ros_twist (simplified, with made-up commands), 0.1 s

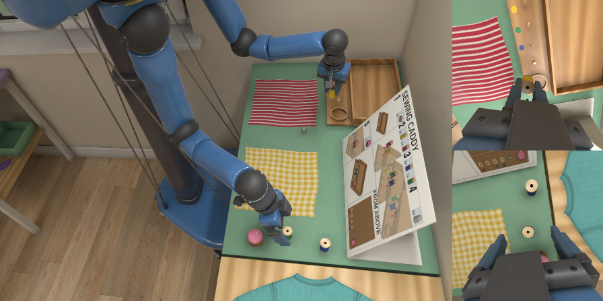R 389 -418 80, 34 0 -94, 0 -100 0, 94. L 523 93 113, 5 14 -99, 93 -36 0, 26. Base. Camera 431 -854 1026, -21 58 -79, 98 15 -15

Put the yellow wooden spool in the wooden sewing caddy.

right_twist: {linear: {x: 0.000, y: 0.000, z: 0.000}, angular: {x: 0.00, y: 0.00, z: 0.00}}
right_gripper: {position: 0.094}
left_twist: {linear: {x: 0.035, y: 0.220, z: -0.002}, angular: {x: 0.00, y: 0.00, z: 0.00}}
left_gripper: {position: 0.018}
cmd_vel: {linear: {x: 0.000, y: 0.000}, angular: {z: 0.00}}
